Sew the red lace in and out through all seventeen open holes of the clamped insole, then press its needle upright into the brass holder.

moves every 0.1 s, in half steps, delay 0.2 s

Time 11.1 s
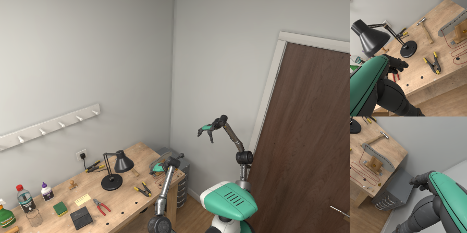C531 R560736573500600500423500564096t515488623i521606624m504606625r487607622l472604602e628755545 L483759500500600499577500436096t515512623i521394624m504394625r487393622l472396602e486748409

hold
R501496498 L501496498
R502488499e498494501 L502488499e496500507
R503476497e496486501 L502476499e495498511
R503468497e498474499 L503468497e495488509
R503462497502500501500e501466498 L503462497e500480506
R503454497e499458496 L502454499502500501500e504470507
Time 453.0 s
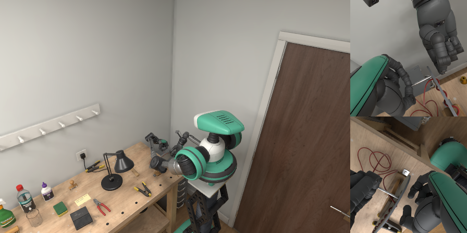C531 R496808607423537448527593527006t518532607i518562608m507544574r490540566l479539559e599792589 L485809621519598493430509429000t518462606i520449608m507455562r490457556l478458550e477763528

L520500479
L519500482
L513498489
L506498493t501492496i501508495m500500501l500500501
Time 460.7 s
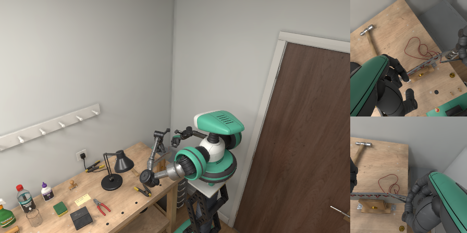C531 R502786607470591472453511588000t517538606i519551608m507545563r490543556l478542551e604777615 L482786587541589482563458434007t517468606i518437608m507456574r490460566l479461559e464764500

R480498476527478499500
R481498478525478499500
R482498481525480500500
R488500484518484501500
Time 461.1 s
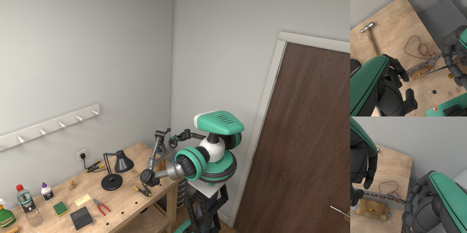C531 R497785603475596489438493578000t517538606i519551608m507545563r490543556l478542551e598776617 L483786587542589483564457436007t517468606i518437608m507456574r490460566l479461559e464764502

R491500487515488500500
R496498493508492500500
hold
R500500500
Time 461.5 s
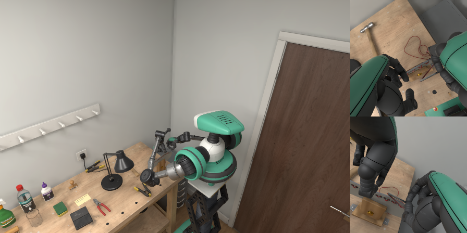C531 R495785601476597499431484570000t517538606i519551608m507545563r490543556l478542551e596775618 L483786587542589483564458436007t517468606i518437608m507456574r490460566l479461559e464764502

hold
R500500500
hold
L502500501
L505498503
L510498509
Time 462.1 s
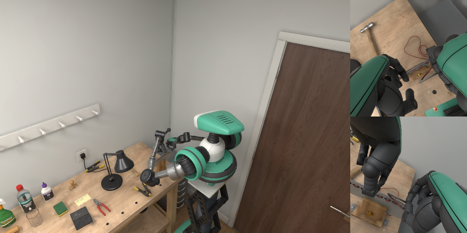C531 R494785600475597499430483569000t517538606i519551608m507545563r490543556l478542551e596775618 L483786587542589483564458436007t517468606i518437608m507456574r490460566l479461559e464764502

L517498515499500502500
L522498518
L522498518498498501500
L519498515
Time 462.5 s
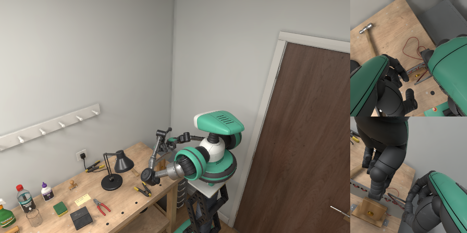C531 R494785600475597500430483569000t517538606i519551608m507545563r490543556l478542551e596775618 L486786589541589482565458436007t517468606i518437608m507456574r490460566l479461559e465764504

L512500509
L505500503
L502500501
hold
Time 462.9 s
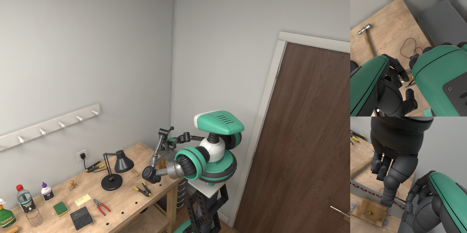C531 R494785600475597499430483569000t517538606i519551608m507545563r490543556l478542551e596775618 L489786592541589482565457437007t517468606i518437608m507456574r490460566l479461559e466764508

hold
Lt500499500i500502500
Lt500495500i500505500
hold
Li500505500
Li500505500
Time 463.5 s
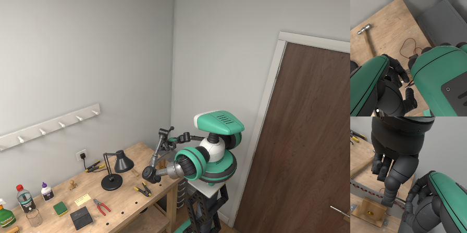C531 R494785600475597499430483569000t517538606i519551608m507545563r490543556l478542551e596775618 L489786592541589482565457437003t517466606i518440608m507456574r490460566l479461559e467765508

Lt500499500i500505500
Lt500499500i501505500
Rt505515491 Lt500498500
Lt500497500i500501500
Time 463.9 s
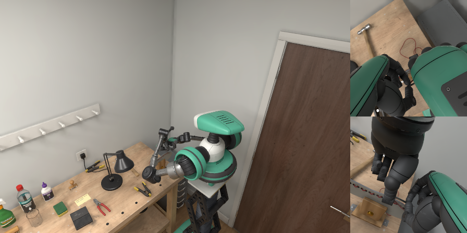C531 R494785600475597499430483569000t517538606i519551608m507545563r490543556l478542551e596775618 L489786592541589482565457437000t517463606i519447608m507456574r490460566l479461559e467765508

Lt500496500
Lt501497498i501505497r500500499
Lm500500498r500499498l500500499
Li501506497l500500498
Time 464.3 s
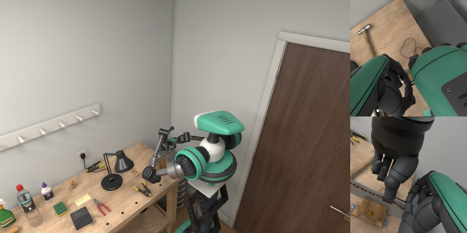C531 R494785600475597499430483569000t517538606i519551608m507545563r490543556l478542551e596775618 L489786592541589482565457437000t517461607i519447609m507456574r490460566l479461559e467764508

Lt500497498m500500498r500500498
Rt503510495i502490493 Lt500496498m500500498
Rt501502499i501497499 Lt500495498i501505497r500500498l500499499
Rt500499500i500501500
Rt500498500i500502500 Lt501494497i502506496m500500498l500499498
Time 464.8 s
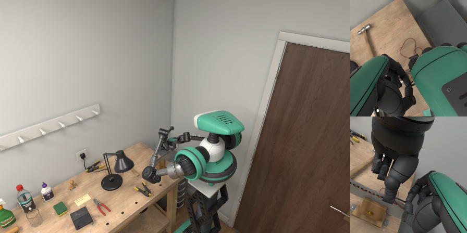C531 R494785600475597499430483569000t517538606i519551608m507545563r490543556l478542551e596775618 L489786592541589482565457437000t518462606i519448608m507456571r490460563l479461557e467764508

Rt500498500i499503500
Rt500497500i499503500 Lt501493496i501508495r500499498
Rt500493501i499509500m500499503r500499502l500499501
Rt500491501i499509500m500499507r500496503l501498505 Lt501491495i500509494m500500499l500500499
